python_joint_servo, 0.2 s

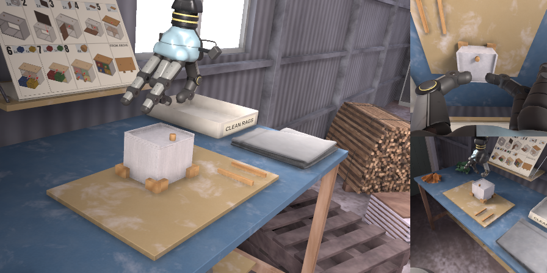R joints 1 46 23 90 -22 45 -69, 793 189 1017, 6 3 -100, -16 99 2, 26, tips 0 -26 158, 30 125 157, 0 24 160, -30 124 157. Torso joints 611. Camera 131 775 1246, 65 -69 -33, -70 -70 10
arm.servo_j([0.025, 0.805, 0.404, 1.569, -0.387, 0.784, -1.200])
arm.gripper.move(0.026)
arm.move_thumb(0.000, -0.026, 0.158)
arm.move_index(0.030, 0.125, 0.157)
arm.move_middle(0.000, 0.024, 0.160)
arm.move_ring(-0.030, 0.124, 0.157)
torso.move(0.611)

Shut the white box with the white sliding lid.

arm.servo_j([0.030, 0.788, 0.412, 1.561, -0.378, 0.814, -1.206])
arm.move_thumb(0.000, -0.025, 0.158)
arm.move_index(0.030, 0.124, 0.157)
